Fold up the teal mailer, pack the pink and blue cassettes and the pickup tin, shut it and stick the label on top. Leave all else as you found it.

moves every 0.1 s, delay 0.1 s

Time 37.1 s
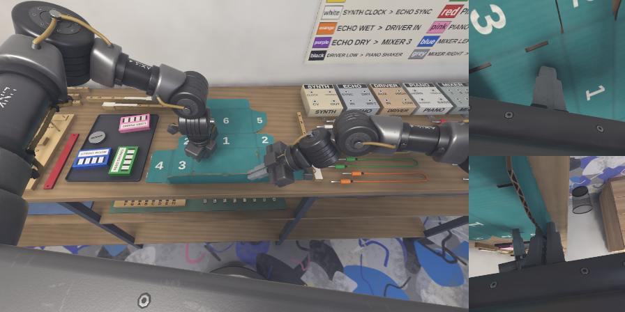C555 R512636327430571506502510401003e619572304 L477648354500598521548482585000e426545338 E507555

L487480504490531485540
R499500500500500501500 L478472510494538480540
R499499498 L473472513501536477540
R501497496500500502500 L468472520512531474531
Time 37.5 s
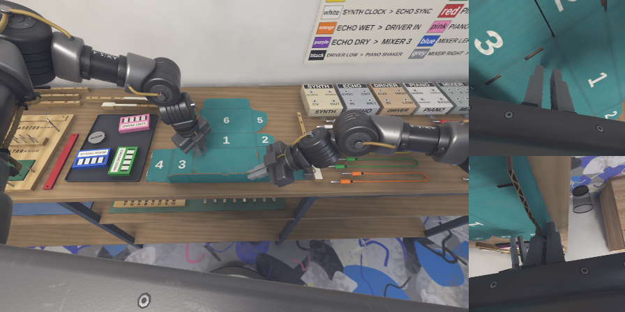C555 R512636327429570506502510401003e619572304 L472642355519598510570479568019e408543333 E507555

R502495495500500504500 L465473526521525472500e416510453
R502494494500500505500 L461474529526521470500
R502493494500500505500 L461475527525520469500
R503492493499500506500 L469484515515520469500
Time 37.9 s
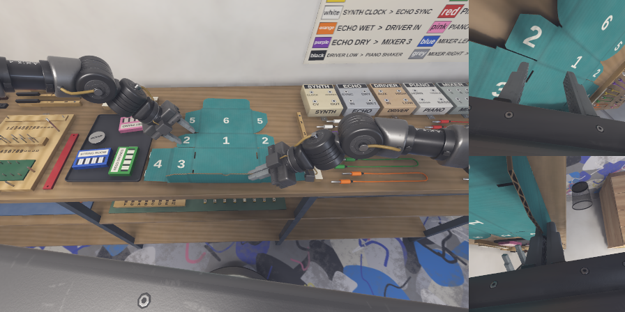C555 R513634325427568506502511401003e621573302 L460632364556581516575442531050e378546317 E507555

R505490491499500507500 L483493501502522471500
R506489490499500508500 L493500491493524472500
R507488491500500509500 L497501487489525472500
R506489490500500509500 L496503484488525472500
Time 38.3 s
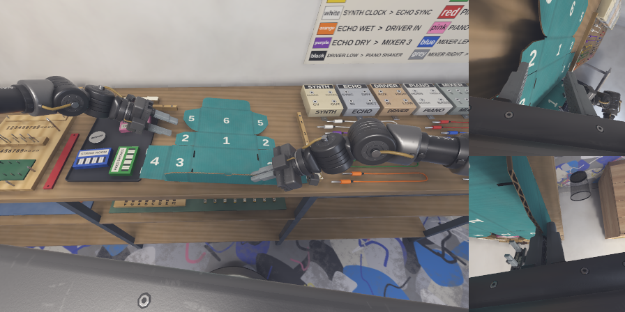C555 R514631322421562506501511401003e627574297 L451628367586551502550414506050e371557310 E507555

R504489491500500508500 L495503484488524474500
R502492493 L496503488491517483500
hold
hold
